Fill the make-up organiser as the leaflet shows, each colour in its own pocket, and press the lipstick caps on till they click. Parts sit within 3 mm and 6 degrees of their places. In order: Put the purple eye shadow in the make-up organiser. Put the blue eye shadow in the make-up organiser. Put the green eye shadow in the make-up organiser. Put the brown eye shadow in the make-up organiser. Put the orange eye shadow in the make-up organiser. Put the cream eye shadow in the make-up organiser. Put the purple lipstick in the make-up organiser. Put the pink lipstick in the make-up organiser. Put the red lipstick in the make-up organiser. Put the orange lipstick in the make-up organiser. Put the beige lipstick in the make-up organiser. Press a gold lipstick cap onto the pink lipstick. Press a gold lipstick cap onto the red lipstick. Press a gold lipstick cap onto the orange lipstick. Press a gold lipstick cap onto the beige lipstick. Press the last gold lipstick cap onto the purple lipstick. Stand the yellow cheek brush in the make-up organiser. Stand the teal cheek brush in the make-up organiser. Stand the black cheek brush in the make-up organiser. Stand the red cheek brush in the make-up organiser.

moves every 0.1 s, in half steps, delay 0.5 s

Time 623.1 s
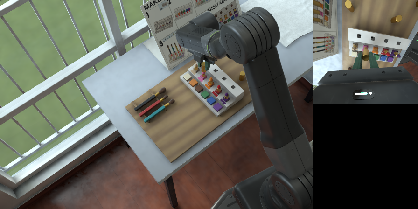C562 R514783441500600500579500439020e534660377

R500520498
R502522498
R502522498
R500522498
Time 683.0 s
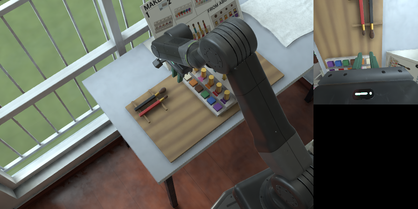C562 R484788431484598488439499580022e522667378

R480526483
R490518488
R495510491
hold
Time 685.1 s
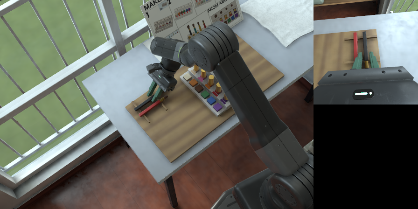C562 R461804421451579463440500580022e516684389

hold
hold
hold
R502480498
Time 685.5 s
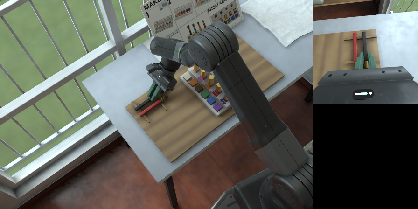C562 R461804421451579463440500580011e516684389

R504460501502500498500
R510434503505500495500
R515416506507500491500
R530406516515500482500
R547408525522500471500
R562418535530500460500
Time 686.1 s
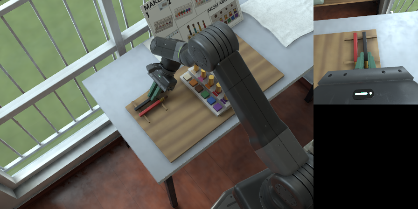C562 R461801421451579463440500580011e517681388

R573430541535500454500
R577444543537500451500
R578456545537500449500
R578466545539498449500
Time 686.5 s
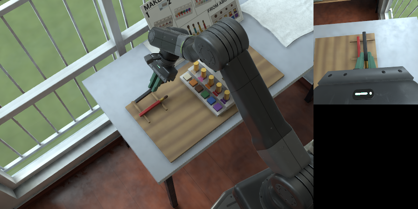C562 R466784424460587470440499580011e522667378

R580472546539498451500
R580478546539500451500
R580484546539500449500
R579492543539500449500
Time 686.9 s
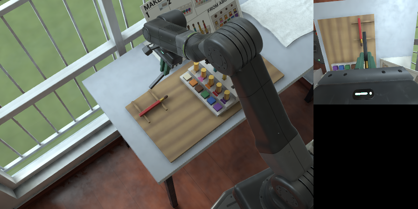C562 R481770432491599493440500580011e524659369

R577498543539500449500
R575508541537500451500
R569520538534498456500
R547534525524498471500
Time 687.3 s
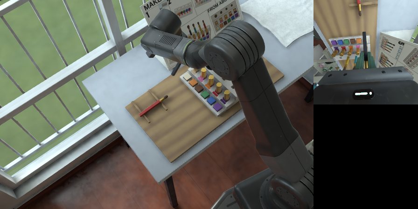C562 R498764442526594521439500579011e523658366

R521542509512500486500
R506534501
R502524498
R502512498
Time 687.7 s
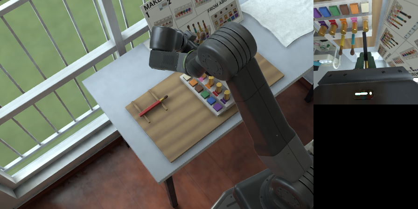C562 R514765451557570543439500579011e519664371

R502506498
hold
hold
hold
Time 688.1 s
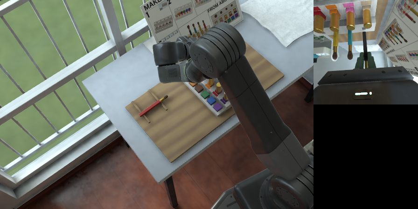C562 R518772454563560549439500579011e516669376

R500500500
R498502498
R498506498498500502500
R500508498
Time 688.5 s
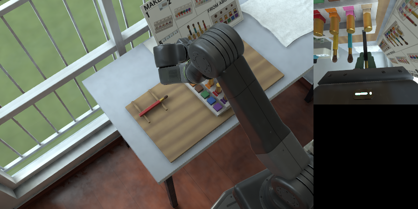C562 R518774453563561549439500579011e516670376

R502510498500500500500
R500512498
R500510498
R502510498
R502510498
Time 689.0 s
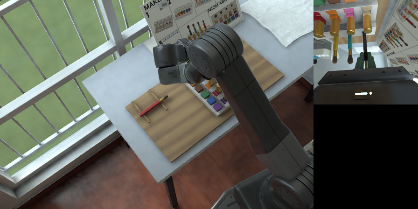C562 R518775453563561548439500579011e515670376

R502510500
R502510500
R502510498
R500510498
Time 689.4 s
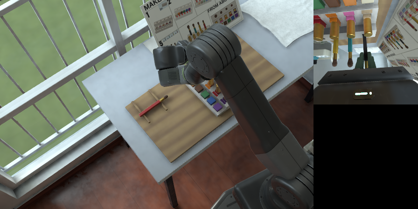C562 R517777453563561548439500579011e514672377

R500510498
R502510498
R502510498
R502510500
